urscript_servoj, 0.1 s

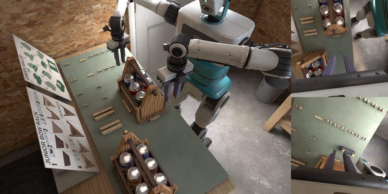R joints 127 81 -126 124 -86 87 128, 350 -363 131, 1 1 -100, -100 -5 -1, 30. L joints 130 26 -110 93 -55 88 -42, 436 105 297, 0 0 -100, -97 23 0, 32. Torso joints 389. Base. Camera 883 424 967, -43 -46 -78, -73 68 0
servoj([2.2106, 1.4175, -2.1964, 2.1608, -1.4929, 1.5163, 2.2377]) # right
rq_move(195) # right
servoj([2.2692, 0.4509, -1.9119, 1.6307, -0.9576, 1.5426, -0.7373]) # left
rq_move(191) # left
set_torso([0.389])
set_base([0.000, 0.000, 0.0000])

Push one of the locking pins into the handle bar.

servoj([2.1840, 1.4800, -2.2301, 2.2316, -1.5636, 1.4996, 2.2721]) # right
servoj([2.2577, 0.5796, -1.9637, 1.6998, -1.0170, 1.5318, -0.8050]) # left
set_base([0.000, 0.000, 0.0003])
